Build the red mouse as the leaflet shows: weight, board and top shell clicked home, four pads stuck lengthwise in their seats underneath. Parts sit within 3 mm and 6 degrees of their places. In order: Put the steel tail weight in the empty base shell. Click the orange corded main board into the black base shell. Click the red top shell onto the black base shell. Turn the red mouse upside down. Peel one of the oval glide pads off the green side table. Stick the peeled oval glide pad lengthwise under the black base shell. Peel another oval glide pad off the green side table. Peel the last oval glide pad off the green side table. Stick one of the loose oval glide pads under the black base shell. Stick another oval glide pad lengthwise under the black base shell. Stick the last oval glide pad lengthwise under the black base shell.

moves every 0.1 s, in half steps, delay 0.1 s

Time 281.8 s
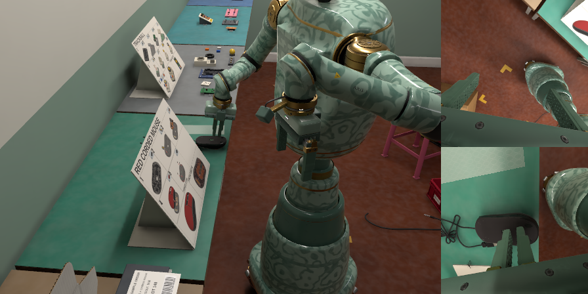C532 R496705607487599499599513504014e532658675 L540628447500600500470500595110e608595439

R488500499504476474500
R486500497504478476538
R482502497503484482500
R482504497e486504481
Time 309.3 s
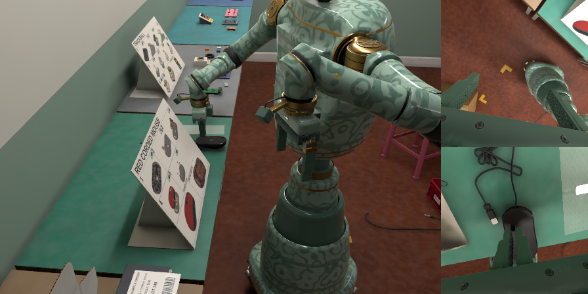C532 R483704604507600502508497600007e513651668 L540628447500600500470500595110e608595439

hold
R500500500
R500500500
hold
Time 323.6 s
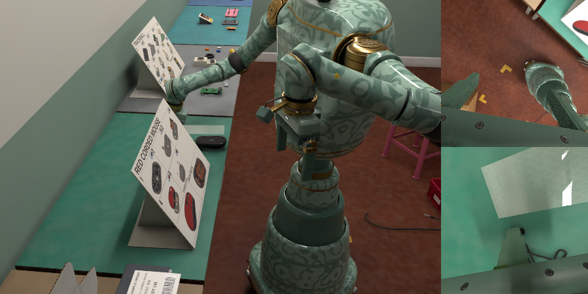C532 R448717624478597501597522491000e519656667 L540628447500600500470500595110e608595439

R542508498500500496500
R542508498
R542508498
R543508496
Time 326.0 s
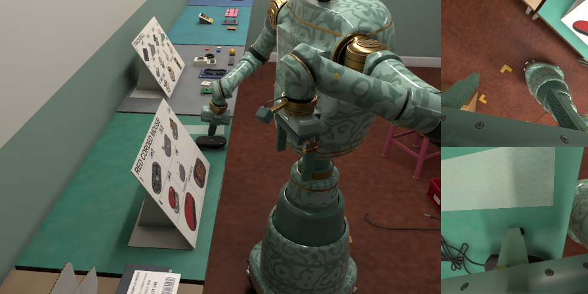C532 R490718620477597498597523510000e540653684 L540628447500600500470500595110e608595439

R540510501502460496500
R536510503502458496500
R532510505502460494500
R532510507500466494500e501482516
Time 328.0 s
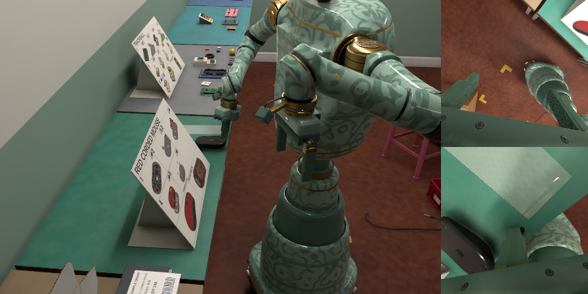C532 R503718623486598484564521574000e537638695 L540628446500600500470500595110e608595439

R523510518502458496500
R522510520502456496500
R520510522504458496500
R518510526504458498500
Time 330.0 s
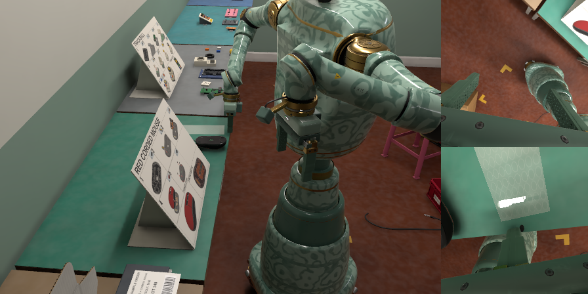C532 R509718635497598480512520597000e533622702 L540628447500600500470500595110e608595439

R500494498
R497494494
R491498489
R493504491
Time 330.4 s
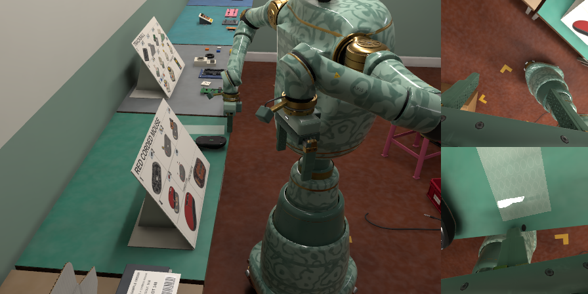C532 R509717634497598481512519597000e532623701 L540627447500600500470500595110e608595439

R498506498
R502508500
R502508500
R502508502
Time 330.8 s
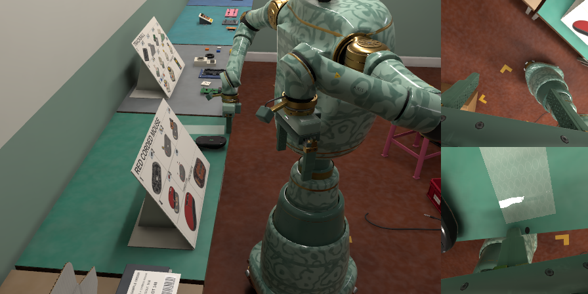C532 R508718633497598481512519597000e532625701 L540627447500600500470500595110e608595439

R501508506
R503510508
R503510510
R503510512
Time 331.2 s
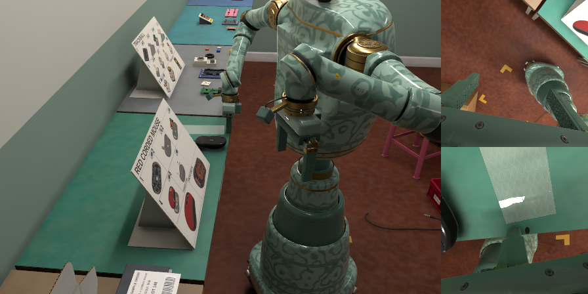C532 R508718633497598480512520597000e532624701 L540628446500600500470500595110e608595439

R503510514502500498500
R505510516
R504510518
R504510518
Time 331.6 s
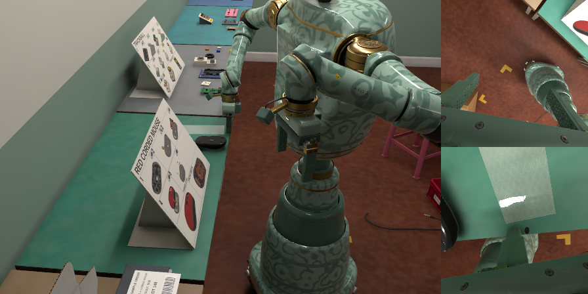C532 R508718633497598479512521597000e532623701 L540628446500600500470500595110e608595439

hold
hold
hold
R502508520504520498500
R502508528504536498500
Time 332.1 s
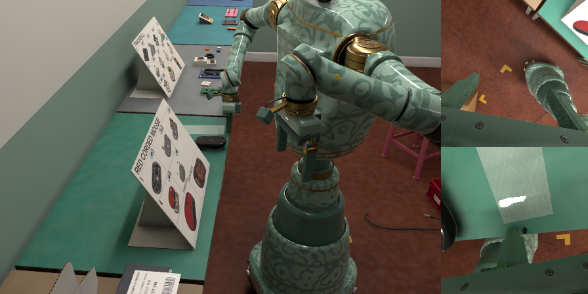C532 R508718634497598479512521597000e532623701 L540628446500600500470500595110e608595439

R504508528504526500500
R508508529
R510508529
R510508529504498498500
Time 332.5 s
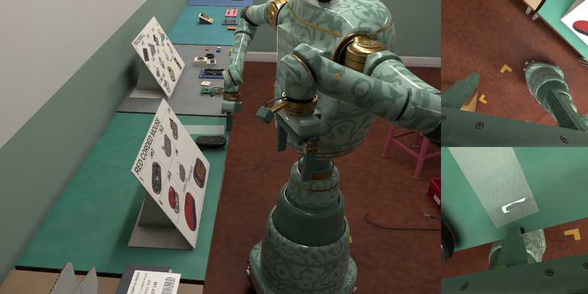C532 R508718637494598480529521594000e533620703 L540628447500600500470500595110e608595439

R510508529504488498500
R512508527502480498500
R512508529504484498500
R510508527
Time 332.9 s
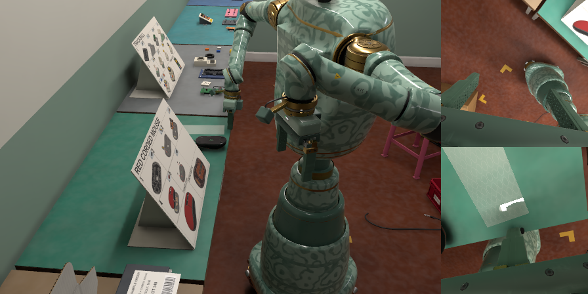C532 R510718641495598480522521595000e532615703 L540628446500600500470500595110e608595439

R506508523504498498500
hold
hold
hold
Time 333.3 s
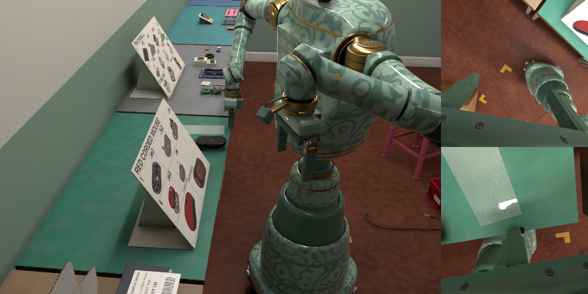C532 R510718644496598480519521596000e532613704 L540628446500600500470500595110e608595439

hold
hold
R505508514
R505508516
R504510518
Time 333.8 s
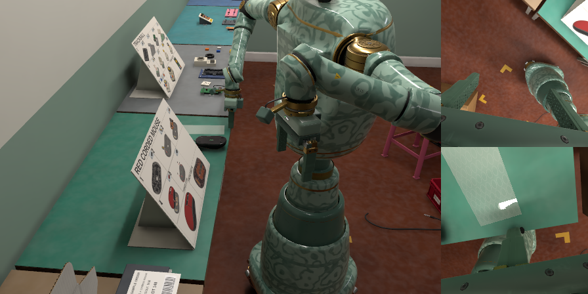C532 R510718644496598480519521596000e532613704 L540628446500600500470500595110e608595439

R504510518
R504510518
hold
R505510516
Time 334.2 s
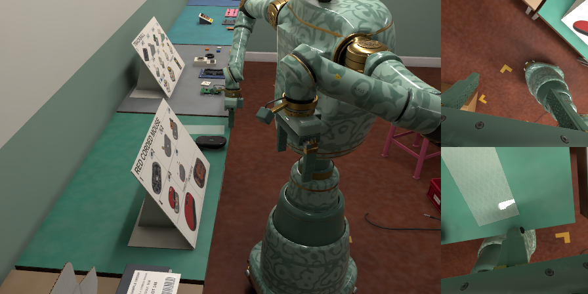C532 R511718645496598480519521596000e531612704 L540628446500600500470500595110e608595439

hold
hold
hold
hold
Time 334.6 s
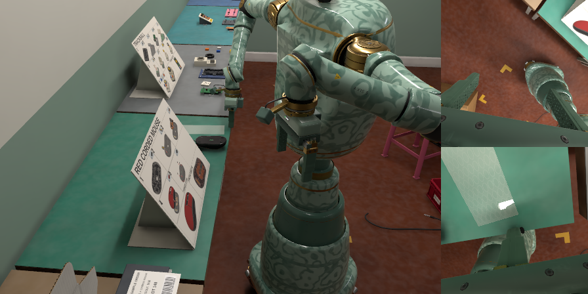C532 R511718645496598480519521596000e531612704 L540628446500600500470500595110e608595439

R505508516504504498500
R504508520504508498500
R504508520
R504508518
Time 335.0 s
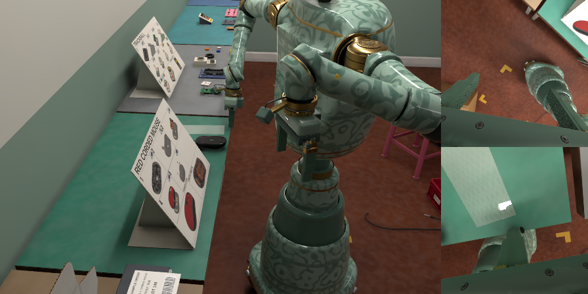C532 R511718646495598480522521595000e531611704 L540628446500600500470500595110e608595439

R505508516
hold
hold
hold
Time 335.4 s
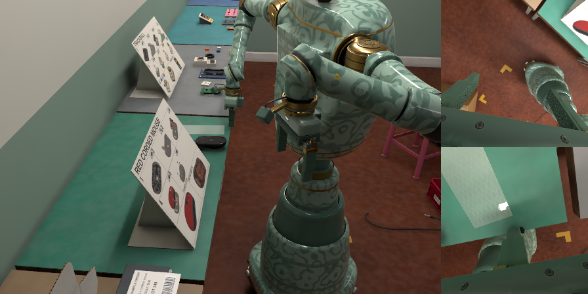C532 R511718647495598480522521595000e531610704 L540628446500600500470500595110e608595439

R505508514504496498500
R507508517504492498500
R507508517
R505508516
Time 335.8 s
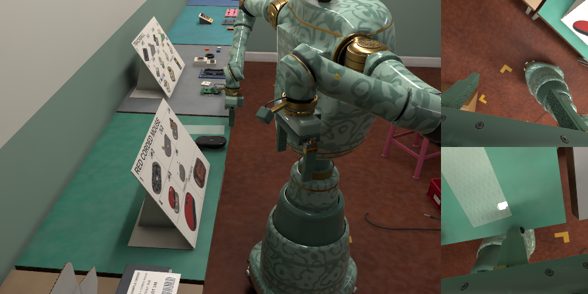C532 R511718647496598480519520596000e531610704 L540628446500600500470500595110e608595439

hold
R505508514
hold
hold
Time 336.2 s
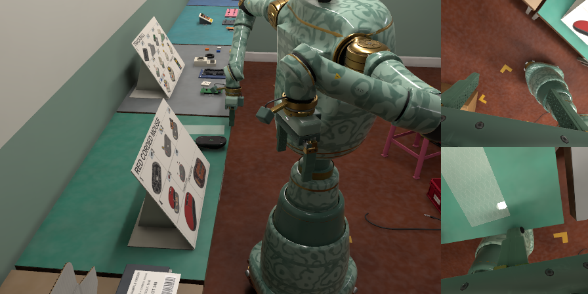C532 R511718648496598480519520596000e531609704 L540628446500600500470500595110e608595439

hold
hold
R503508506
R502506502
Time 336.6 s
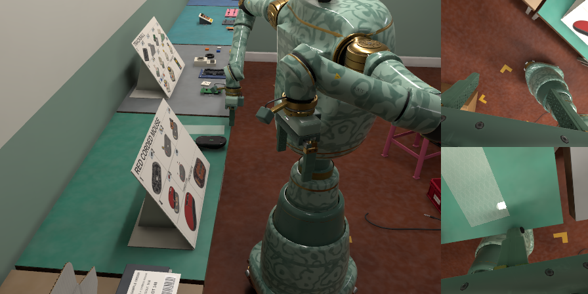C532 R511718648496598480519520596000e531609704 L540628446500600500470500595110e608595439

R502500500
R504494502504498498500
R513496509520492496500
R521498518537488495516
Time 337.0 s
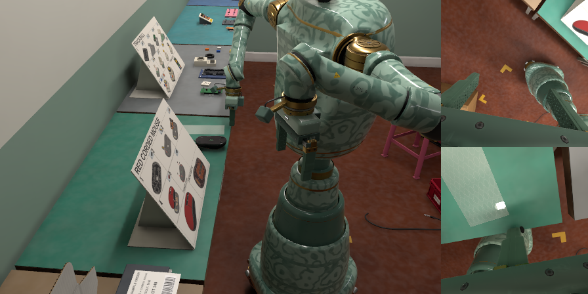C532 R512718649497598482518518597000e531610704 L540627447500600500470500595110e608595439

R515500515528492496500
hold
hold
hold
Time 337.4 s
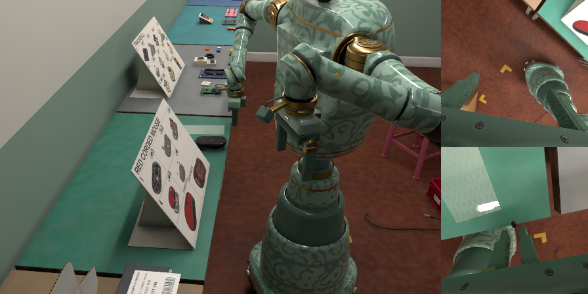C532 R515718651500600499513501599016e532615704 L540628447500600500470500595110e608595439

hold
R500506500
R500510502
hold
R498502500
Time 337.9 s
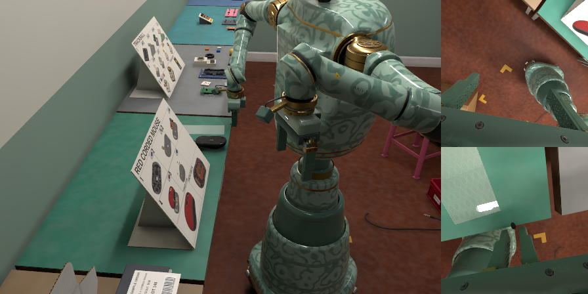C532 R515719651500600500513500599016e532616703 L540628447500600500470500595110e608595439

R494500500
R494500501
R496500502
hold
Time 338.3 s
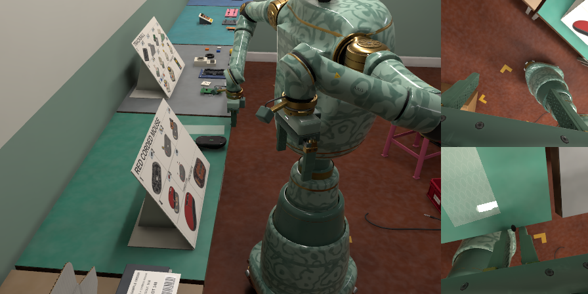C532 R514719651500600499513500599016e532616703 L540628447500600500470500595110e608595439

hold
R496500502502500502497
hold
hold
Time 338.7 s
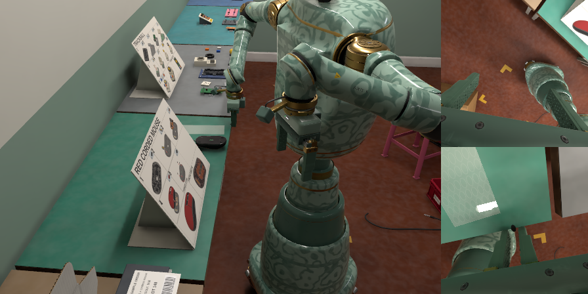C532 R514719651500600500513500599013e532616703 L540628447500600500470500595110e608595439

R496500500500500500497
hold
R496500500500500502497
hold
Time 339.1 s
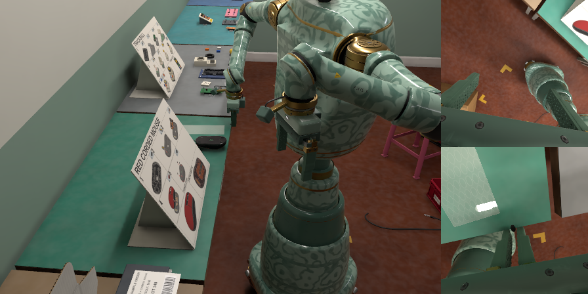C532 R514719651501600500513500599010e532616703 L540627447500600500470500595110e608595439

hold
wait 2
R500500500
R502498500
R502496498
